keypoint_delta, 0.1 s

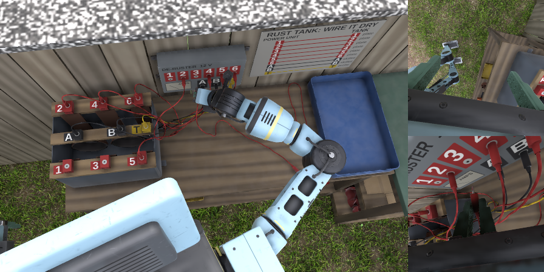R -11 1047 501, -45 76 48, 87 49 4, 11. L -521 974 -2, 1 100 0, -9 0 100, 110. Base. Camera 2075, 1 95 32, 100 -1 0

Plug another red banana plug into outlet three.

R496505516506500503487489504 L500500500 B500500500
